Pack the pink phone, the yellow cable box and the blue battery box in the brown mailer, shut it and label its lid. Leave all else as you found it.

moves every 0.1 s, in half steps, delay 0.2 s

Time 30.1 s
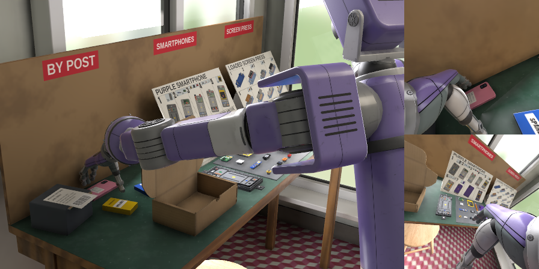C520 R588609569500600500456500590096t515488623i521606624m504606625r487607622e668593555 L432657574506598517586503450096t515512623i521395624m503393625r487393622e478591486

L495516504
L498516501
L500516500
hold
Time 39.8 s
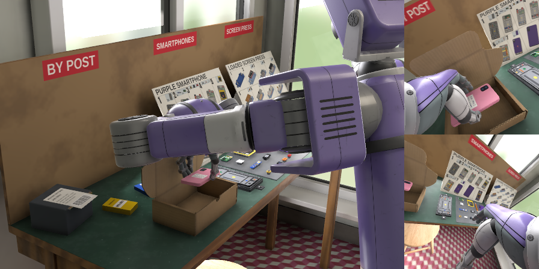C520 R588609569500600500456500590096t515488623i521606624m504606625r487607622e668593555 L503637548510599514584499445056t516482624i521409627m504413626r488413622e470584470

hold
hold
L497510502
L495526504
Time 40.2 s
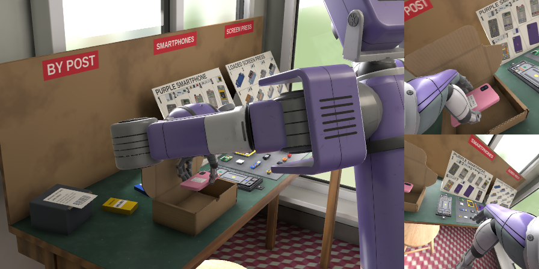C520 R588609569500600500456500590096t515488623i521606624m504606625r487607622e668593555 L503638548510599514584500445056t516482624i521409627m504413626r488413622e470584470

L494542502501500502500
L496552501
L497558500
L500558500
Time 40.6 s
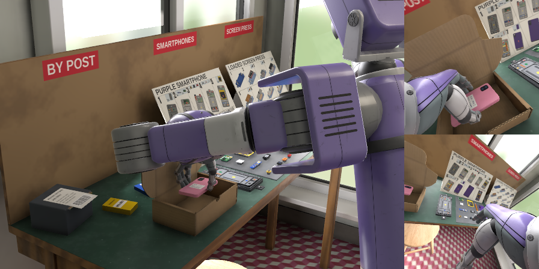C520 R588609569500600500456500590096t515488623i521606624m504606625r487607622e668593555 L502646549509599515584500445056t516482624i521409627m504413626r488413622e471588470

L500550500t498491498e508516504
L500542500t498493499m501507499r500501500
L500532500t500498500m500502500
L500522500t501500500i500499500m500499500r500499500
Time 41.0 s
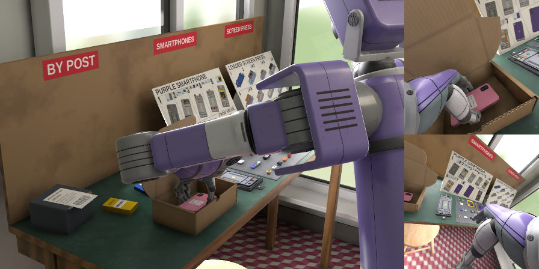C520 R588609569500600500456500590096t515488623i521606624m504606625r487607622e668593555 L501657549509598515584500445056t515482624i521409627m504413626r488413622e472592470

L500510500t501501500i500498500m500498500r500498500
Lt500501500i500497500m500498500r500497500
Lt500502500i500499500m500498500r500499500
L500500500i500501500
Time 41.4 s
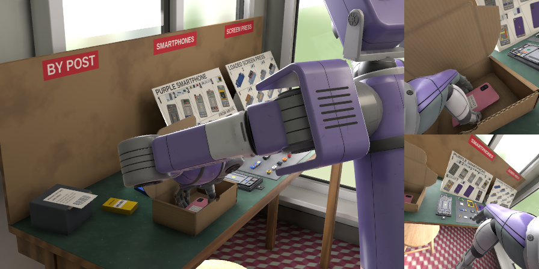C520 R588609569500600500456500590096t515488623i521606624m504606625r487607622e668593555 L502660549509598515584500445059t516483624i521407627m504411626r488412622e473594470

Lt500501500i500503500r500501500
Li500504500
Li500505500
Li500505500
L500498500
L500484500i500504500
L500462500m500501500
